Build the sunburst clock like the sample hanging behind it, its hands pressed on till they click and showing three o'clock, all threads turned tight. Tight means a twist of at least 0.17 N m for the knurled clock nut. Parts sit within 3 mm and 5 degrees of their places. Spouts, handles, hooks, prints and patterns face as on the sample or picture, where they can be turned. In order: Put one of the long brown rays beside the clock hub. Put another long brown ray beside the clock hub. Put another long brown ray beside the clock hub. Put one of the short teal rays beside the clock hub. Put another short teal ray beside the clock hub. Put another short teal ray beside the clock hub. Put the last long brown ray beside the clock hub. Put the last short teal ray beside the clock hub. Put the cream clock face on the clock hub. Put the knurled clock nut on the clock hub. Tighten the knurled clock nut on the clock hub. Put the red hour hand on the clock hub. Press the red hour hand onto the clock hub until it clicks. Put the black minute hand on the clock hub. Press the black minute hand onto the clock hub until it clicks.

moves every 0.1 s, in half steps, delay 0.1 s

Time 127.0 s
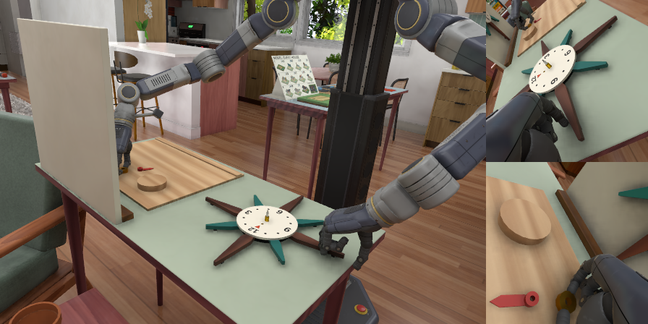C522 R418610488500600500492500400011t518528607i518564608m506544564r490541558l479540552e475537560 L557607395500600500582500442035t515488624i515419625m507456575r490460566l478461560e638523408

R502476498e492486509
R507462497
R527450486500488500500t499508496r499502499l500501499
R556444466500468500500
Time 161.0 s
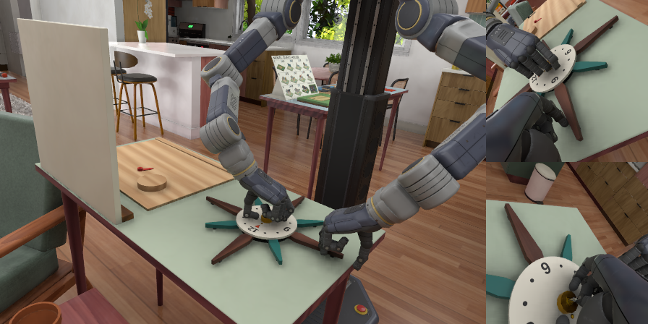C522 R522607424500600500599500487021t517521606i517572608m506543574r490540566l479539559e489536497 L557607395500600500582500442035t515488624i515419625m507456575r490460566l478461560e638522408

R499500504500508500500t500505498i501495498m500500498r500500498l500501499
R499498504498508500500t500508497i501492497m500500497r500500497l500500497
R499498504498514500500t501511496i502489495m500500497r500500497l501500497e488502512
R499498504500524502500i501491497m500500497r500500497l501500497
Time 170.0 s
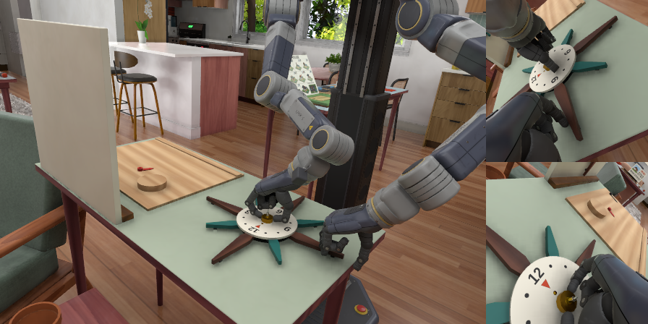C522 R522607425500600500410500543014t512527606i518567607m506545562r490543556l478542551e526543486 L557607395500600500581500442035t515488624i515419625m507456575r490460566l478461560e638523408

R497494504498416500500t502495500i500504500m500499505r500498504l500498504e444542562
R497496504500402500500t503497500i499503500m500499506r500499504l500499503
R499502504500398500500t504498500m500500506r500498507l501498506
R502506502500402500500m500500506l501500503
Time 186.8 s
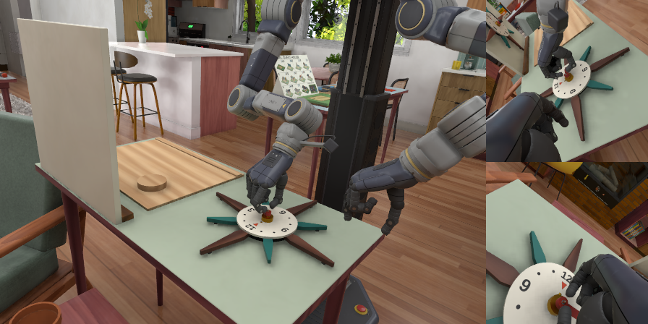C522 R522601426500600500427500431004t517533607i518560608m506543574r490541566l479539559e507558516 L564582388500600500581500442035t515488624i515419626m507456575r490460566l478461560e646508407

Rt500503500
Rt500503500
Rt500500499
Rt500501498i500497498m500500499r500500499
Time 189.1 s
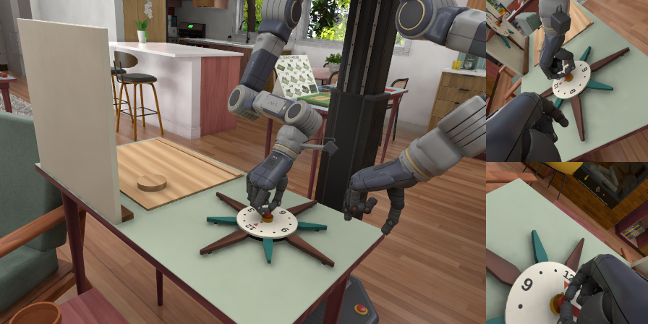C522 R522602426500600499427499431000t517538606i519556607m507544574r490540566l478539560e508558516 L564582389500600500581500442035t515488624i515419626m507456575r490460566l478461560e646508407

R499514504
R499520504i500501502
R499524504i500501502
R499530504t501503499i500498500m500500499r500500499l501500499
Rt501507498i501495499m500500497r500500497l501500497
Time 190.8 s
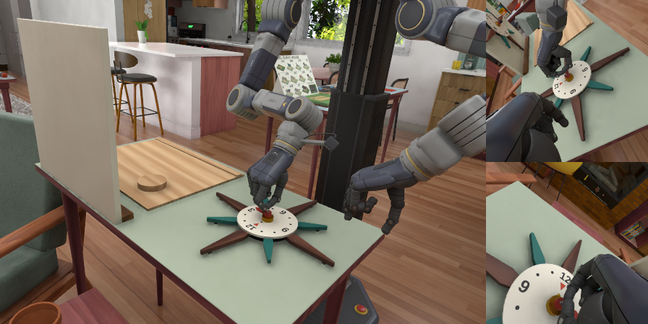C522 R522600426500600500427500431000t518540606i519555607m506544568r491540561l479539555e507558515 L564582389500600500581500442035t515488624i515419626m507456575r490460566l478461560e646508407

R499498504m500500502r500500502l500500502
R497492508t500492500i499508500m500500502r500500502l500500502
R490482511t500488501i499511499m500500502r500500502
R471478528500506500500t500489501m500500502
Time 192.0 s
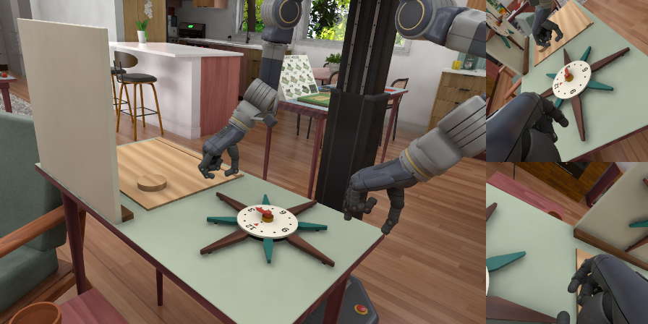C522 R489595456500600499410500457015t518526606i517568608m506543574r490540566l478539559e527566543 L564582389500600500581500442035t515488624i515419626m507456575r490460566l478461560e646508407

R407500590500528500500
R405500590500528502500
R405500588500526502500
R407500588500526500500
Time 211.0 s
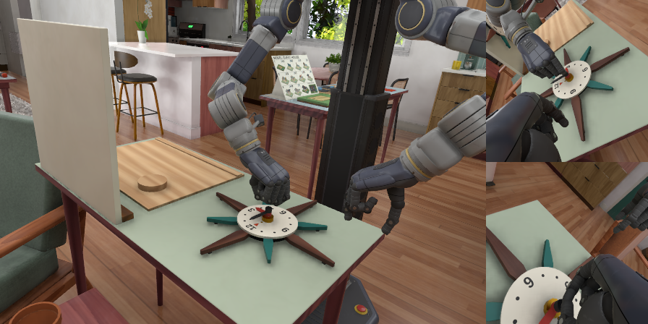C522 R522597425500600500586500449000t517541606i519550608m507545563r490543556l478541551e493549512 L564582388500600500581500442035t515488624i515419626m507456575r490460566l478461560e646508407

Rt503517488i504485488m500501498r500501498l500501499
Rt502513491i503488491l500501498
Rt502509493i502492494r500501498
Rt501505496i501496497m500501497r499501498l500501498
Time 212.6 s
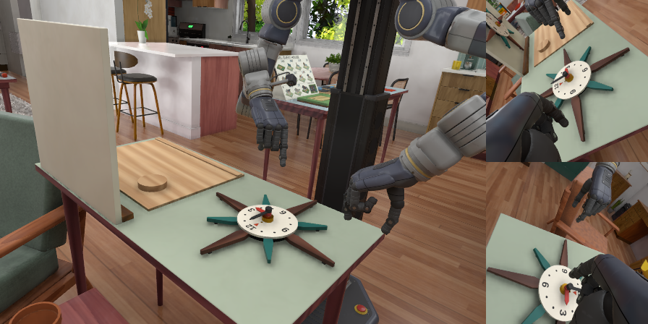C522 R524574455500600499533499405069t514488623i516602625m507543574r490541564l478539560e521565543 L564582389500600500581500442035t515488624i515419626m507456575r490460566l478461560e646508407

R505492535502516500500t501501501i500503499
R501500516r500499501
R499502506502500502500
R499502504
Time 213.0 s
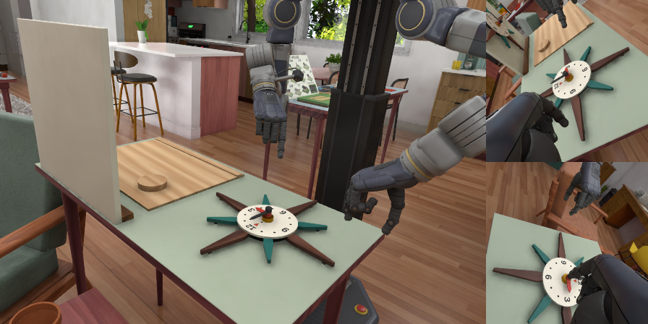C522 R525573460500600500525500403069t515489623i516603625m507543574r490540566l479539560e532566545 L564582388500600500581500442035t515488624i515419626m507456575r490460566l478461560e646508407

hold
hold
hold
hold
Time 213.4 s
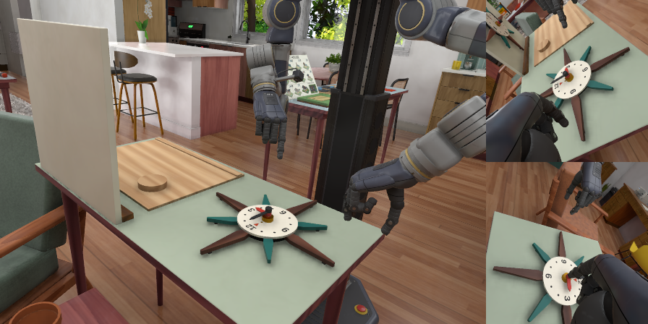C522 R525573460499600500525500403069t515489623i516603625m507543574r490540566l479539560e532566545 L564582389500600500581500442035t515488624i515419626m507456575r490460566l478461560e646508407

R501500504
hold
hold
hold
hold
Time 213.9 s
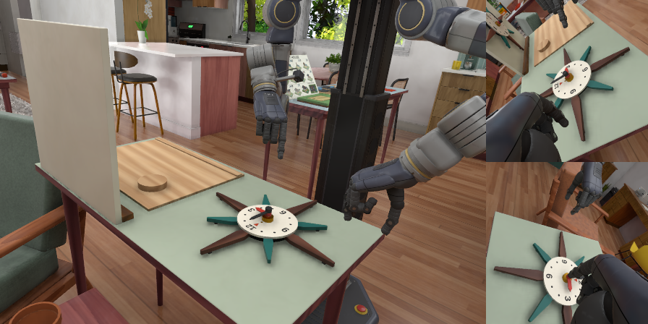C522 R525573460499600500526500403069t515489623i516603625m507543574r490540566l479539560e533566545 L564582389500600500581500442035t515488624i515419626m507456575r490460566l478461560e646508407

hold
hold
hold
hold
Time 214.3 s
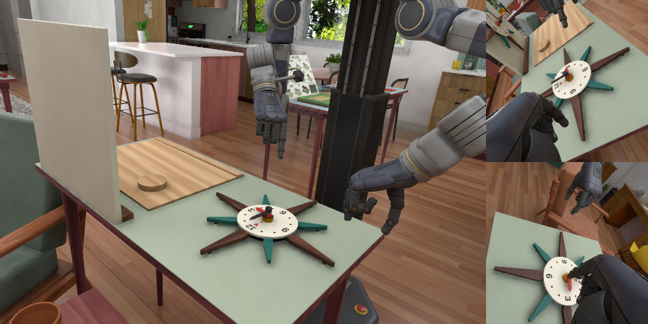C522 R525573460499600500525500403069t515489623i516603625m507543574r490540566l479539560e533566545 L564582389500600500581500442035t515488624i515419626m507456575r490460566l478461560e646508407

hold
hold
hold
hold
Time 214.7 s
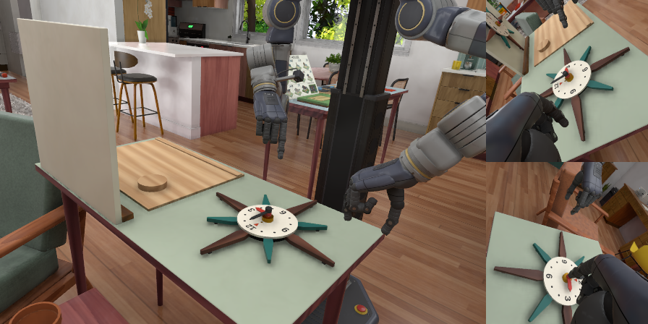C522 R525573460499600500525500403069t515489623i516603625m507543574r490540566l479539560e533566545 L564582389500600500581500442035t515488624i515419626m507456575r490460566l478461560e646508407

done
